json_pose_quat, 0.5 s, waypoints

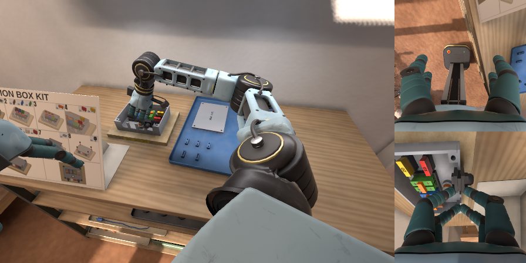R 542 -393 107, 31 12 -94, -32 95 2, 10, tips 19 -14 130, 19 12 130, -19 6 128, -19 -5 128. L 409 -53 266, 0 0 -100, 0 -100 0, 112, tips 19 66 131, 19 -66 131, -19 -66 131, -19 66 131. Base. Head -59 45. Camera 96 -72 543, 36 -60 -71, -86 -51 0
{"right": {"position": [0.542, -0.393, 0.107], "rotation": [0.167, -0.160, 0.972, 0.037], "gripper": 0.010, "thumb": [0.019, -0.014, 0.130], "index": [0.019, 0.012, 0.130], "middle": [-0.019, 0.006, 0.128], "ring": [-0.019, -0.005, 0.128]}, "left": {"position": [0.409, -0.053, 0.266], "rotation": [0.001, -1.000, 0.000, 0.001], "gripper": 0.112, "thumb": [0.019, 0.066, 0.131], "index": [0.019, -0.066, 0.131], "middle": [-0.019, -0.066, 0.131], "ring": [-0.019, 0.066, 0.131]}, "base": [0.000, 0.000, 0.000], "head": [-1.031, 0.786]}

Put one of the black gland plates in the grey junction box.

{"right": {"position": [0.542, -0.393, 0.093], "gripper": 0.000, "thumb": [0.019, -0.001, 0.124], "index": [0.019, -0.010, 0.119], "middle": [-0.019, -0.008, 0.120], "ring": [-0.019, 0.008, 0.120]}}
